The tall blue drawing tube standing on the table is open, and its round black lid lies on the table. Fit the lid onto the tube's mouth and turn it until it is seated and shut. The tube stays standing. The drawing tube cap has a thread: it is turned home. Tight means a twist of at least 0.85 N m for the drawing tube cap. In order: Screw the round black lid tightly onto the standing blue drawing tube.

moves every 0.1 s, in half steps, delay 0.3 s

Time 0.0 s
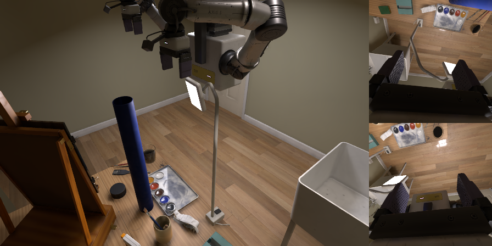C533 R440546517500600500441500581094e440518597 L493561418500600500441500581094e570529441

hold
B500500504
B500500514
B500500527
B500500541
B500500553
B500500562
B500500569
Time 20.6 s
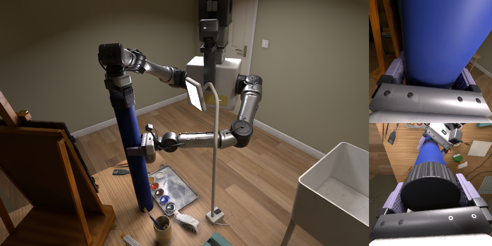C533 R438596436501600500574499433087e435578513 L433649436400501493493500600080e560650451

R500510500
R500510500
R499512498
R500512500
R500510500
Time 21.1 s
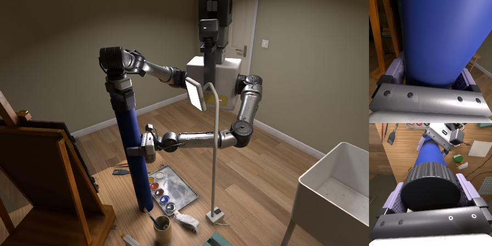C533 R438599436501600500574499433087e433580513 L433649436400501493493500600080e560650451

R500500500 L500500500
hold
hold
hold
hold
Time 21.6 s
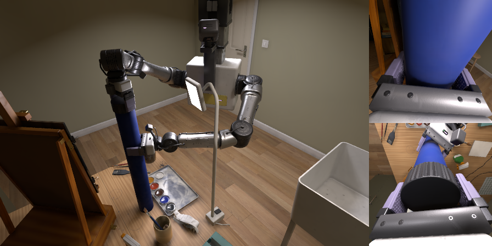C533 R438600436500600500574500433087e432580513 L434649435400500493493500600080e560650451

hold
R500500500500508500500
R500502500500528500500
R500504500500552500500
R500504500500572500500
R500504500500586500500
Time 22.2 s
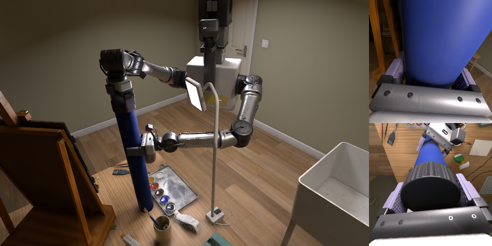C533 R438600436500600500568500427087e432580513 L433649436400500493493500600080e560649451

R500506500500592500500
R500506500500594500500
R500506500500594500500
R500504500502592499500
R500506500502594499500
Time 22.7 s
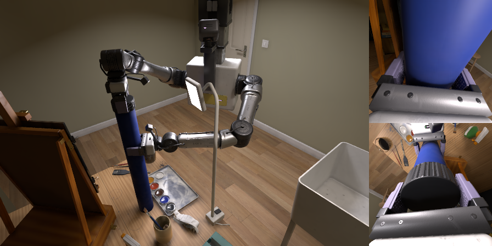C533 R438600436500600500499500400087e432579514 L433649436400500493493500600080e560650451

R500506500502594499500
R500506500502594499500
R501506502502594499500
R501506502502594499500
R500504500502592499500
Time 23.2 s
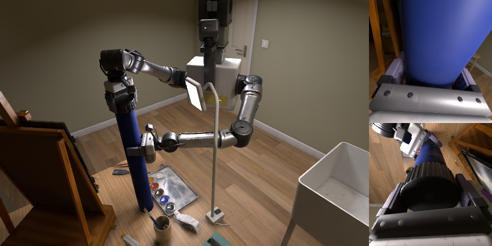C533 R438601436500600500424500435087e433579514 L433649436400500493493500600080e560649451

R500506500502594499500
R501506502501594497500
R501504502501592497500
R503506501501594497500
R502504499501594497500
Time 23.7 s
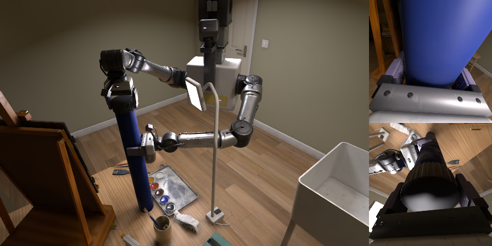C533 R438601436500600500401500514087e433578514 L433649436400500493493500600080e560650451

R502506499501592497500
R503506501499594498500
R503506501499594498500
R502506499499592498500
R502506499499584498500
